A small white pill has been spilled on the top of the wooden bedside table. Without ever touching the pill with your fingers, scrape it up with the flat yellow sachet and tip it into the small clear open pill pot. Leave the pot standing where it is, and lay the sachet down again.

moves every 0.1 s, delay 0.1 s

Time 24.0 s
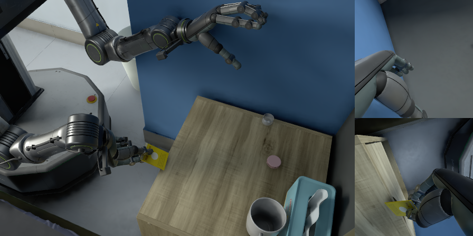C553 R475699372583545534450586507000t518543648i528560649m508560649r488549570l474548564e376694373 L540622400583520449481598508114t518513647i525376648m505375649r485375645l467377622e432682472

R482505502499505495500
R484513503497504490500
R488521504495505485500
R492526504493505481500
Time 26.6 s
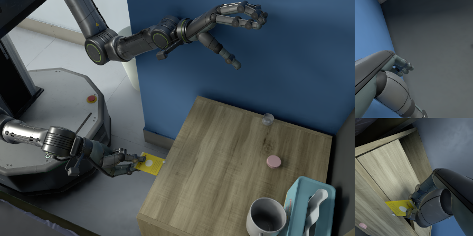C553 R471712372599504515497600494000t519543648i528560649m508560649r488549570l474548564e345702403 L540622401583520449481598508114t518513647i525376648m505375649r485375645l467377622e432682472

hold
R499500501500499499500
hold
R500501501
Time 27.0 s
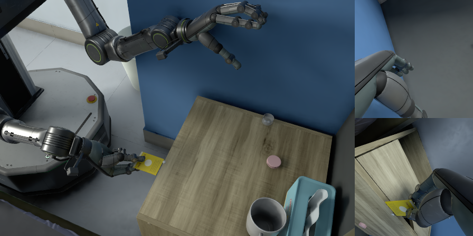C553 R470712372599503515498600494000t519543648i528560649m508560649r488549570l474548564e344702403 L540622401583520449481598508114t518513647i525376648m505375649r485375645l467377622e432682472

R500500500
R501500500
R501499499
R502499499
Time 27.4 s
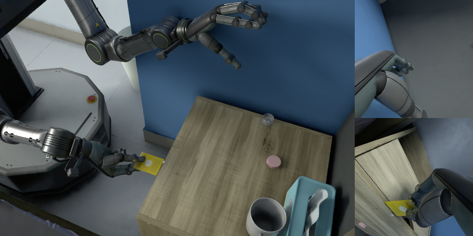C553 R470712372599503515498600494000t519543648i528560649m508560649r488549570l474548564e344702403 L540622401583520449481598508114t518513647i525376648m505375649r485375645l467377622e432682472

hold
hold
hold
R499498501
hold
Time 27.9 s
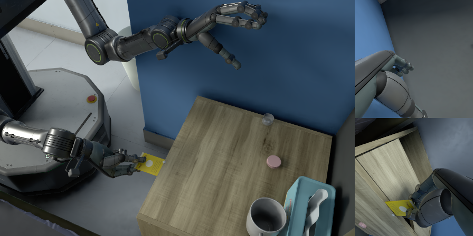C553 R471712371599503515498600494000t519543648i528560649m508560649r488549570l474548564e344702402 L540622401583520449481598508114t518513647i525376648m505375649r485375645l467377622e432682472

R499497501
R499497500501500500500t500505499
hold
R499498501
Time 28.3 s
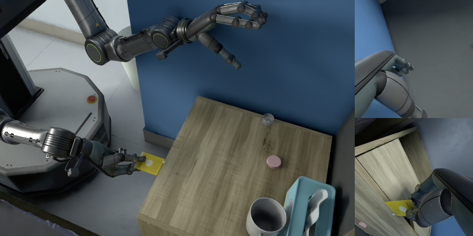C553 R471712372599503515498600494000t519543648i528560649m508560649r488549570l474548564e344702402 L540622401583520449481598508114t518513647i525376648m505375649r485375645l467377622e432682472

R498499502
hold
R498500501
R499501500
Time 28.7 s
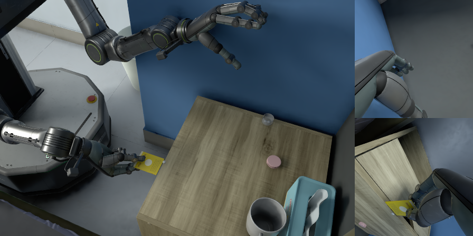C553 R470712372599503515498600495000t518543648i528560649m508560649r488549570l474548564e344702403 L540622401583520449481598508114t518513647i525376648m505375649r485375645l467377622e432682472

R499501500
R499501500
R500500500
hold
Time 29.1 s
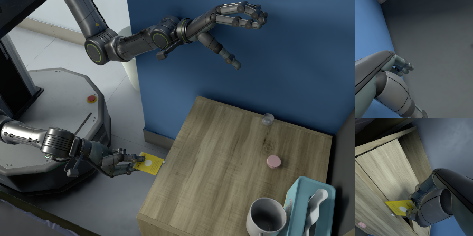C553 R470712372599503515498600495000t518543648i528560649m508560649r488549570l474548564e343702403 L540622401583520449481598508114t518513647i525376648m505375649r485375645l467377622e432682472

R502499500
R502499500
hold
hold
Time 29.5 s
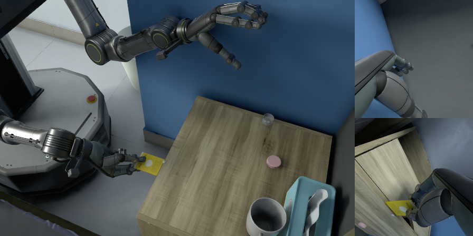C553 R471712372599503515498600495000t518543648i528560649m508560649r488549570l474548564e344702402 L540622401583520449481598508114t518513647i525376648m505375649r485375645l467377622e432682472

hold
R500498500500500499500
hold
R500498500500500498500
hold
R499498501
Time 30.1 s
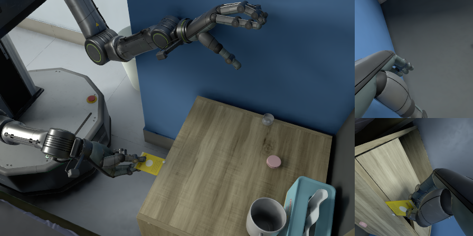C553 R471712372599502515499600495000t518543648i528560649m508560649r488549570l474548564e344702402 L540622401583520449481598508114t518513647i525376648m505375649r485375645l467377622e432682472

R498498501500500499500
hold
R498499501
hold
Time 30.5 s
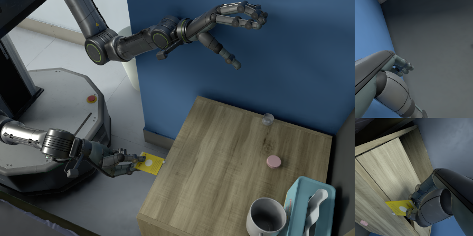C553 R470712372599500515500600495000t518543648i528560649m508560649r488549570l474548564e343702403 L540622401583520449481598508114t518513647i525376648m505375649r485375645l467377622e432682472

R499500501
R499501501
hold
R500500500
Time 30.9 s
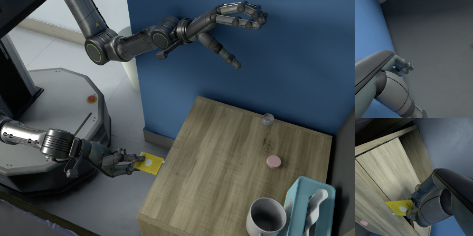C553 R470712372599500515501600495000t518543648i528560649m508560649r488549570l474548564e343702403 L540622401583520449481598508114t518513647i525376648m505375649r485375645l467377622e432682472

R501500500
R502499499
hold
R501499500
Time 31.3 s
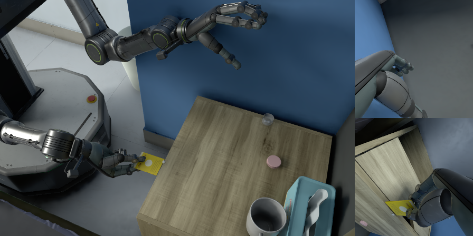C553 R470712372599500515501600495000t518543648i528560649m508560649r488549570l474548564e343702403 L540622401583520449481598508114t518513647i525376648m505375649r485375645l467377622e432682472

hold
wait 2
R500498500
R499497500501500500500
hold
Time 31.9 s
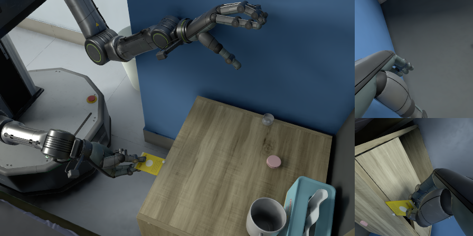C553 R471712372599500515501600495000t518543648i528560649m508560649r488549570l474548564e343702402 L540622401583520449481598508114t518513647i525376648m505375649r485375645l467377622e432682472

R499497500
hold
R499498501
R498499501
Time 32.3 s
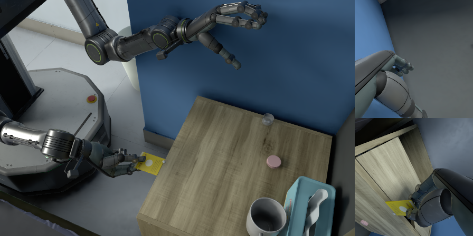C553 R471712372599500515501600496000t518543648i528560649m508560649r488549570l474548564e343702402 L540622401583520449481598508114t518513647i525376648m505375649r485375645l467377622e432682472

R497499502
hold
R499500501
R499501500
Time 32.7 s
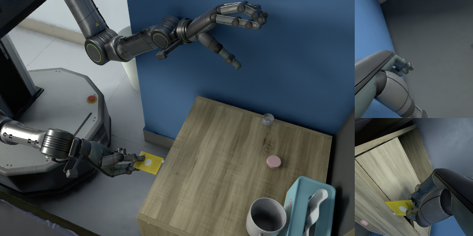C553 R470712372599500515501600496000t518543648i528560649m508560649r488549570l474548564e343702403 L540622401583520449481598508114t518513647i525376648m505375649r485375645l467377622e432682472

R500501500
hold
R501500500
R502500500
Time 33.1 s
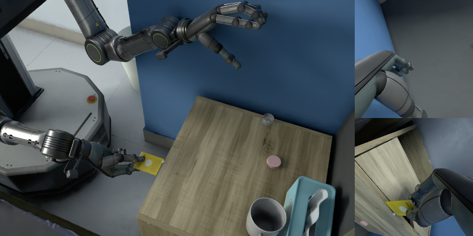C553 R470712372599500515501600496000t518543648i528560649m508560649r488549570l474548564e343702402 L540622401583520449481598508114t518513647i525376648m505375649r485375645l467377622e432682472

R502499499
hold
R500499500
hold
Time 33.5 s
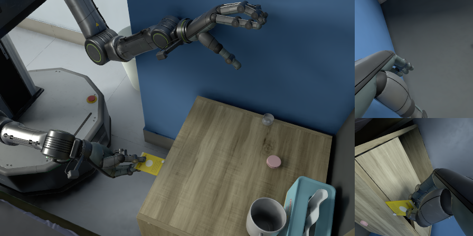C553 R471712372599500515501600496000t518543648i528560649m508560649r488549570l474548564e343702402 L540622401583520449481598508114t518513647i525376648m505375649r485375645l467377622e432682472

hold
hold
hold
R499498500
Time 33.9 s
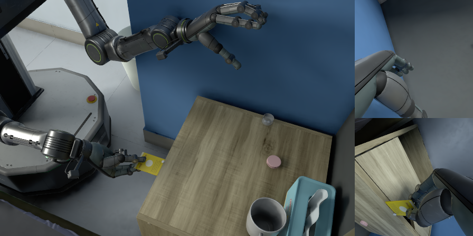C553 R471712372599500515501600496000t518543648i528560649m508560649r488549570l474548564e343702402 L540622401583520449481598508114t518513647i525376648m505375649r485375645l467377622e432682472

hold
R499497500
R500497501500500501500
R499497501
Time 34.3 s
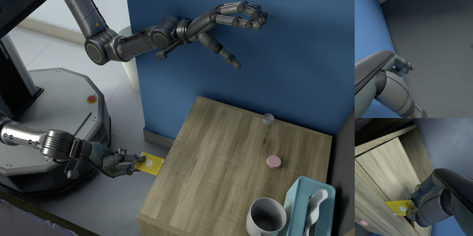C553 R471712372599500515500600496000t518543648i528560649m508560649r488549570l474548564e343702402 L540622401583520449481598508114t518513647i525376648m505375649r485375645l467377622e432682472

R499498501
R498499501
R498499501
R498500501
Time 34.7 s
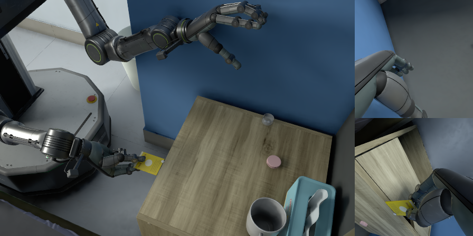C553 R470712372599501515500600496000t518543648i528560649m508560649r488549570l474548564e343702402 L540622401583520449481598508114t518513647i525376648m505375649r485375645l467377622e432682472

hold
R499501501
hold
R500501500
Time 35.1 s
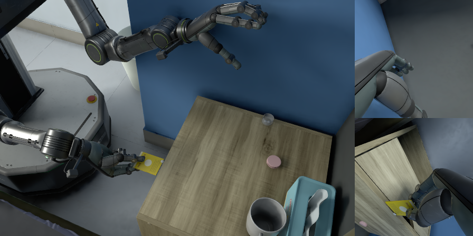C553 R470712372599501515500600496000t518543648i528560649m508560649r488549570l474548564e343702402 L540622401583520449481598508114t518513647i525376648m505375649r485375645l467377622e432682472

R501500499
R502500499
R502499500
R501499500
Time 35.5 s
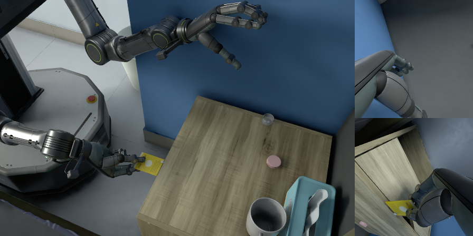C553 R470713372599501515500600496000t518543648i528560649m508560649r488549570l474548564e343702402 L540622401583520449481598508114t518513647i525376648m505375649r485375645l467377622e432682472

hold
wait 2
R499497501499500499500
R498495501499500498500
R497493502499500498500
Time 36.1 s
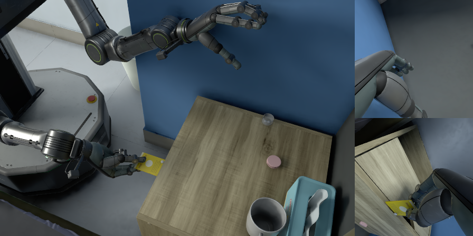C553 R471712372599501515500600496000t518543648i528560649m508560649r488549570l474548564e343702402 L540622401583520449481598508114t518513647i525376648m505375649r485375645l467377622e432682472

R498492501499499498500
R500486498499495499500
R504479496500491500500
R511474496500488501500
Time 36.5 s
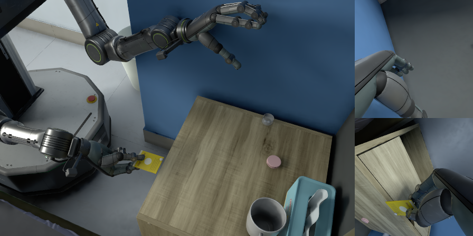C553 R470710372599499517502600494000t518543648i528560649m508560649r488549570l474548564e343703402 L540622401583520449481598507114t518513647i525376648m505375649r485375645l467377622e432682472

R519474499500488502500
R526476503500488502500
R530479506500490502500
R533483509500492502500
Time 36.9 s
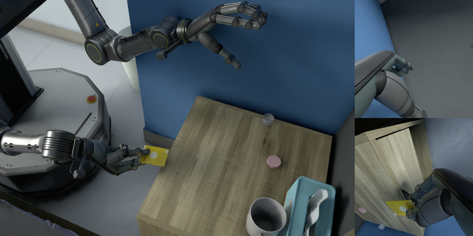C553 R476701372595501531501600495000t518543648i528560649m508560649r488549570l474548564e351702388 L540622401583520449481598508114t518513647i525376648m505375649r485375645l467377622e432682472

R534486511500493502500
R535489513500494501500
R535491514500495501500
R535492515500497501500
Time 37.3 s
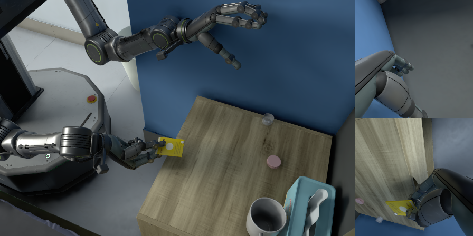C553 R488696376592503540499600495000t518543648i528560649m508560649r488549570l474548564e365699384 L540622401583520449481598508114t518513647i525376648m505375649r485375645l467377622e432682472

R535493515500497502500
R535494515
R535495515500498501500
R535496515500499501500
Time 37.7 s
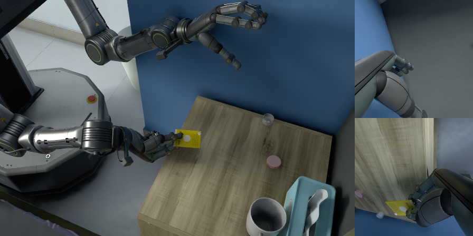C553 R501694381590504543498600495000t518543648i528560649m508560649r488549570l474548564e377695385 L540622401583520449481598508114t518513647i525376648m505375649r485375645l467377622e432682472

R535497515500499501500
R535497516500499501500
R534497516500499501500
R534498516
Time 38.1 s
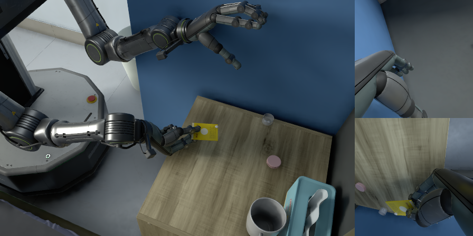C553 R514693387589505545497600496000t518543648i528560649m508560649r488549570l474548564e389690387 L540622401583520449481598508114t518513647i525376648m505375649r485375645l467377622e432682472

R534498517500500501500
R534499517500500501500
R534499516500500501500
R534500516500500501500
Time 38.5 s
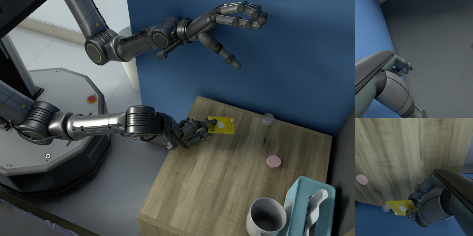C553 R526693393589505546496600496000t518543648i528560649m508560649r488549570l474548564e399683388 L540622401583520449481598508114t518513647i525376648m505375649r485375645l467377622e432682472

R534500517
R534500517500501501500
R534500516
R531500514500501501500
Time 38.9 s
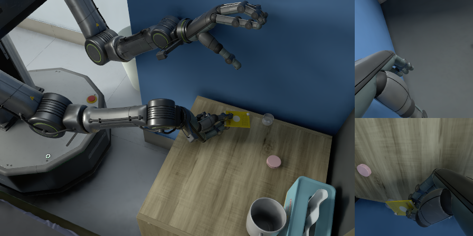C553 R539694399589506546495600496000t518543648i528560649m508560649r488549570l474548564e409676390 L540622401583520449481598508114t518513647i525376648m505375649r485375645l467377622e432682472

R526500513
R519499510
R514499508500500501500
hold
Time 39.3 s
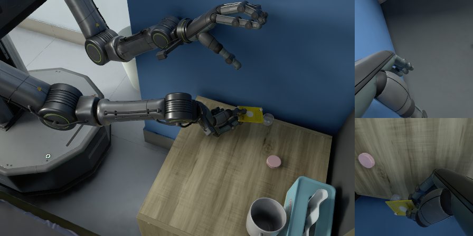C553 R549694404589506546495600496000t518543648i528560649m508560649r488549570l474548564e418667390 L540622401583520449481598508114t518513647i525376648m505375649r485375645l467377622e432682472

R503499502
hold
hold
hold
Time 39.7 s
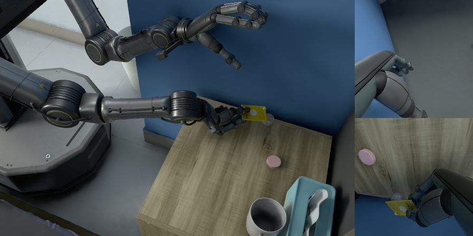C553 R551694405589507546494600496000t518543648i528560649m508560649r488549570l474548564e420665390 L540622401583520449481598507114t518513647i525376648m505375649r485375645l467377622e432682472

R502501501502502505500
R504504503504503509500
R507505504505504512500
R507506504506504513500
R504502503507505512500
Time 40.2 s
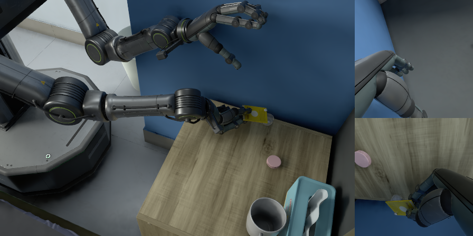C553 R553696406589513543485599500000t518543648i528560649m508560649r488549570l474548564e424660390 L540622401583520449481598507114t518513647i525376648m505375649r485375645l467377622e432682472

R501499503508506510500
R499497504508506508500
R499497504508506507500
R499496504508506507500
